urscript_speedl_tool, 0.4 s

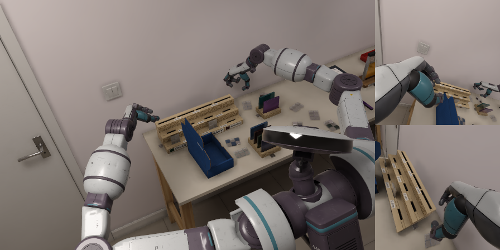R 147 1177 1556, -1 100 -2, -88 0 47, 32, tips 23 21 141, 24 93 139, 8 55 93. L -255 957 1122, 66 58 48, 63 -7 -77, 32, tips 22 -32 153, 29 -84 154, 6 -84 154. Base. Camera 1361, -7 67 74, 99 11 0

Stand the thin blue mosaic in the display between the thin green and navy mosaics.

speedl(in_tool([-0.146, -0.038, 0.150, 0.00, -0.01, -0.31]), a=5) # right
rq_move(185) # right
set_thumb([0.001, 0.000, -0.005]) # right
set_index([-0.001, 0.002, 0.003]) # right
set_middle([0.000, 0.000, 0.000]) # right
speedl(in_tool([0.000, 0.000, 0.000, 0.00, 0.00, 0.00]), a=5) # left
rq_move(186) # left
set_thumb([0.000, 0.000, 0.000]) # left
set_index([0.000, 0.000, 0.000]) # left
set_middle([0.000, 0.000, 0.000]) # left
set_base([0.000, 0.000, 0.000])
